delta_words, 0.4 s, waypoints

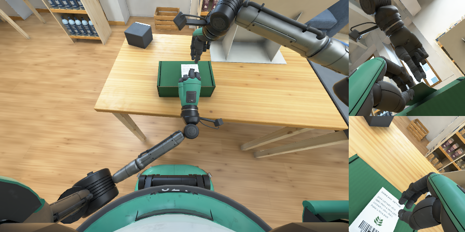R 88 322 421, 0 100 -3, -13 3 99, 7, tips 15 36 124, 24 58 126, 6 58 125, -10 40 66, -22 39 60. L 70 350 346, 0 34 94, -1 94 -34, 0, tips 17 -44 122, 25 -53 124, 7 -53 123, -10 -43 56, -22 -41 51. Base. Head 0 50. Camera 456, 0 90 44, 100 0 0

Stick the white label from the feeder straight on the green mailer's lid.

R left 22 down 37 tipaway 0 close 1t500500500i499500499m500500500r500500499l501500500 L right 1 tipaway 0t504474487i495515492m498514491r500500500l500500501 B500500500 E501500
